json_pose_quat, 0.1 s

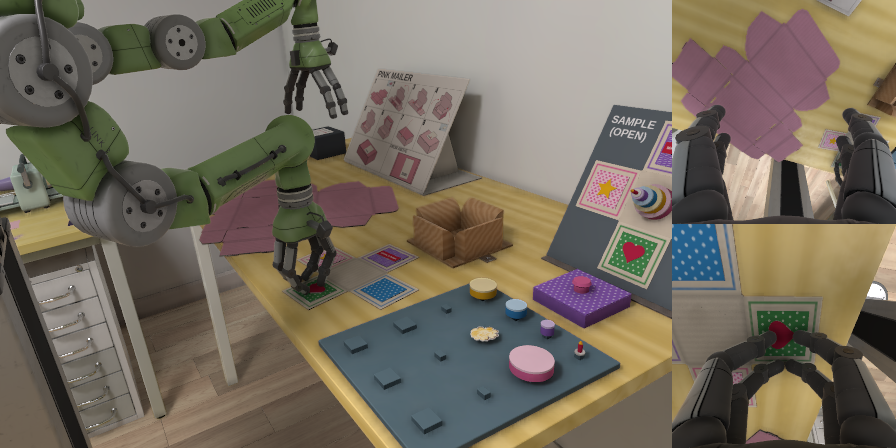R 368 -52 18, 0 0 -100, -99 -16 0, 18, tips 19 -15 146, 18 18 147, -18 9 144, -18 -8 144. L 575 272 249, 0 0 -100, 31 -95 0, 126, tips 18 74 147, 18 -74 147, -18 -74 147, -18 74 147. Base. Camera 58 -827 476, 40 83 -39, 87 -48 -10
{"right": {"position": [0.368, -0.052, 0.018], "rotation": [0.000, -0.762, 0.647, -0.003], "gripper": 0.018, "thumb": [0.019, -0.015, 0.146], "index": [0.018, 0.018, 0.147], "middle": [-0.018, 0.009, 0.144], "ring": [-0.018, -0.008, 0.144]}, "left": {"position": [0.575, 0.272, 0.249], "rotation": [0.001, -0.988, -0.156, -0.001], "gripper": 0.126, "thumb": [0.018, 0.074, 0.147], "index": [0.018, -0.074, 0.147], "middle": [-0.018, -0.074, 0.147], "ring": [-0.018, 0.074, 0.147]}, "base": [0.000, 0.000, 0.000]}

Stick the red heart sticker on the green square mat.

{"right": {"position": [0.369, -0.052, 0.017], "rotation": [0.001, -0.762, 0.648, -0.003], "gripper": 0.003, "thumb": [0.019, -0.014, 0.145], "index": [0.018, 0.013, 0.145], "middle": [-0.018, 0.014, 0.145], "ring": [-0.018, -0.013, 0.145]}}
